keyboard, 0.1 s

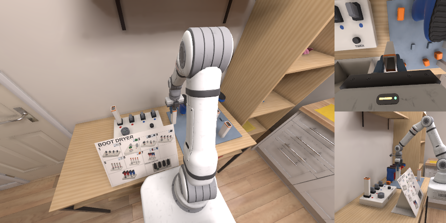R 46 575 539, 1 100 0, 96 -1 29, 30. Base. Head -17 47. Camera 792, 0 73 68, 100 0 0

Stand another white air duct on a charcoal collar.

> a23 r3 x5
